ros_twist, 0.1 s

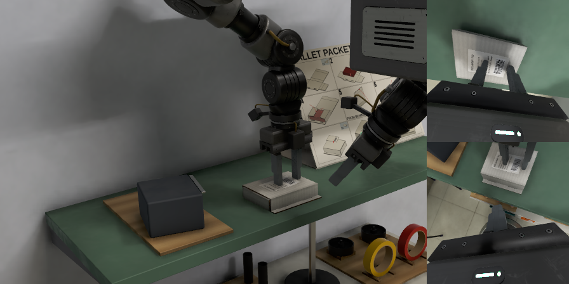R 277 51 79, 52 33 -79, 53 -85 0, 0. L 417 62 44, 0 -3 -100, -1 -100 3, 42. Camera -484 818 505, 81 -51 -30, -55 -84 -5

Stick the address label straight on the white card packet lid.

right_twist: {linear: {x: 0.000, y: 0.000, z: 0.000}, angular: {x: 0.00, y: 0.00, z: 0.00}}
right_gripper: {position: 0.000}
left_twist: {linear: {x: 0.003, y: -0.016, z: 0.009}, angular: {x: -0.01, y: 0.03, z: 0.01}}
left_gripper: {position: 0.042}
